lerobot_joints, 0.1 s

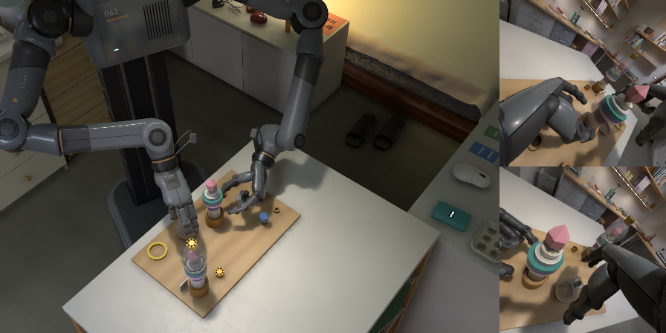R joints 40 46 -69 117 16 -80 85, 525 -70 107, 0 0 -100, 100 -8 0, 96, tips 16 -13 122, 29 106 124, 6 105 125, -13 40 67. L joints 50 60 -86 89 -140 -16 -64, 524 56 76, -5 -94 -34, -98 -1 19, 31, tips 16 -13 124, 26 -79 125, 6 -44 75, -13 -40 66. Torso joints 700. Camera 1371 -289 1279, -59 28 -76, 45 89 -1
{"right_j1.pos": 40.2, "right_j2.pos": 46.1, "right_j3.pos": -69.2, "right_j4.pos": 116.6, "right_j5.pos": 15.8, "right_j6.pos": -79.7, "right_j7.pos": 85.3, "right_grip.pos": 100, "right_thumb_x.pos": 16.4, "right_thumb_y.pos": -12.5, "right_thumb_z.pos": 122.0, "right_index_x.pos": 29.0, "right_index_y.pos": 105.6, "right_index_z.pos": 123.6, "right_middle_x.pos": 5.6, "right_middle_y.pos": 105.4, "right_middle_z.pos": 124.7, "right_ring_x.pos": -13.1, "right_ring_y.pos": 40.2, "right_ring_z.pos": 66.7, "left_j1.pos": 50.2, "left_j2.pos": 60.3, "left_j3.pos": -86.3, "left_j4.pos": 88.7, "left_j5.pos": -140.0, "left_j6.pos": -15.7, "left_j7.pos": -64.5, "left_grip.pos": 33, "left_thumb_x.pos": 16.5, "left_thumb_y.pos": -13.3, "left_thumb_z.pos": 123.6, "left_index_x.pos": 26.4, "left_index_y.pos": -78.8, "left_index_z.pos": 124.9, "left_middle_x.pos": 5.6, "left_middle_y.pos": -43.6, "left_middle_z.pos": 75.1, "left_ring_x.pos": -13.1, "left_ring_y.pos": -40.3, "left_ring_z.pos": 66.4, "t1.pos": 700.4}

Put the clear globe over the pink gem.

{"right_j1.pos": 39.8, "right_j2.pos": 45.8, "right_j3.pos": -69.6, "right_j4.pos": 115.8, "right_j5.pos": 15.2, "right_j6.pos": -79.0, "right_j7.pos": 85.4, "right_grip.pos": 98, "right_thumb_x.pos": 16.4, "right_thumb_y.pos": -7.5, "right_thumb_z.pos": 123.0, "right_index_x.pos": 28.0, "right_index_y.pos": 96.6, "right_index_z.pos": 124.6, "right_middle_x.pos": 5.6, "right_middle_y.pos": 97.4, "right_middle_z.pos": 124.7, "right_ring_x.pos": -13.3, "right_ring_y.pos": 40.2, "right_ring_z.pos": 66.8, "left_j1.pos": 49.9, "left_j2.pos": 59.6, "left_j3.pos": -85.7, "left_j4.pos": 88.7, "left_j5.pos": -139.7, "left_j6.pos": -15.0, "left_j7.pos": -65.1, "left_grip.pos": 31, "left_thumb_x.pos": 16.5, "left_thumb_y.pos": -15.3, "left_thumb_z.pos": 123.6, "left_index_x.pos": 26.5, "left_index_y.pos": -77.8, "left_index_z.pos": 124.9, "left_middle_x.pos": 5.6, "left_middle_y.pos": -43.4, "left_middle_z.pos": 74.4, "left_ring_x.pos": -13.2, "left_ring_y.pos": -40.3, "left_ring_z.pos": 66.5, "t1.pos": 700.3}
